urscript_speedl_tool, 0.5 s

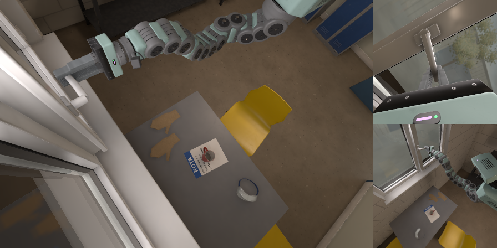R -225 476 263, -82 3 -58, -15 -97 17, 17. Base. Camera 2171, 18 93 31, 98 -19 0

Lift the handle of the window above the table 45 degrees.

speedl(in_tool([0.007, -0.052, 0.000, 0.03, -0.01, 0.42]), a=5)
rq_move(254)
set_base([0.000, 0.000, -0.002])
